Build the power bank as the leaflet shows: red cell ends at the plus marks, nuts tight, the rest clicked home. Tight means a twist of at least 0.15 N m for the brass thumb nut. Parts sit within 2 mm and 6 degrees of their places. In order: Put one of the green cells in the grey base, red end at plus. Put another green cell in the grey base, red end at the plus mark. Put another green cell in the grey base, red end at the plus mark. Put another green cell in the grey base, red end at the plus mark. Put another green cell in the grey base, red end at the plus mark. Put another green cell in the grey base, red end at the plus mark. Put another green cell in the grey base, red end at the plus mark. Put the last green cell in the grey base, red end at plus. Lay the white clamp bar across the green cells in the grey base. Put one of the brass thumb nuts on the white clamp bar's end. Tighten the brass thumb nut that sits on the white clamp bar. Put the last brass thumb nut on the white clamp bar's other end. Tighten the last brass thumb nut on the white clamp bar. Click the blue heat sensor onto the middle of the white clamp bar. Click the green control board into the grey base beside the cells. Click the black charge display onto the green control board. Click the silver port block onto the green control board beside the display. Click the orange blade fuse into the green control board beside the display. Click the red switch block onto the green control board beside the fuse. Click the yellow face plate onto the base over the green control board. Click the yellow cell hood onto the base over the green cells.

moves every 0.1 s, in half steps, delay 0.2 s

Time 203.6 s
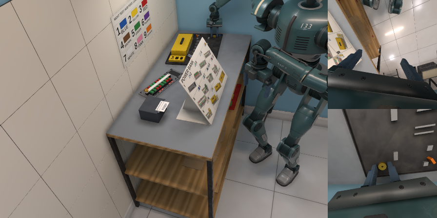C543 R566756718500600500402500518030e613654682 L583705494500600500556500417110e637669446

hold
hold
hold
R500500500500500500484
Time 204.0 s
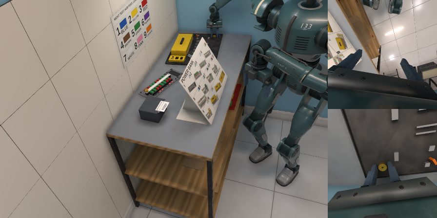C543 R566757717500600500402500518030e613654682 L583705494500600500556500417110e637669446

hold
hold
hold
R500484500
R500454500500498500500
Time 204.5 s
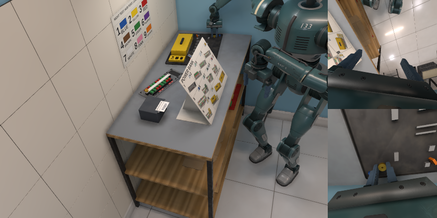C543 R566757717500600500402500518021e613654682 L583705494500600500556500417110e637669446

R481438483500476500504
R448440451500440500500
R421454426501410498500
R411464419501398498500
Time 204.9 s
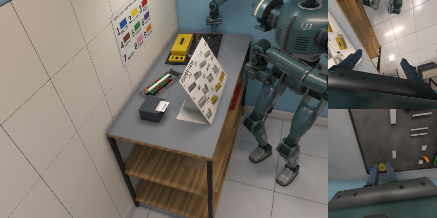C543 R563747715500600500400500505021e615648681 L583705494500600500556500417110e637669446

R410470416498396499500
R411474419498394499500
R410476421500394500500
R409480423500394500500
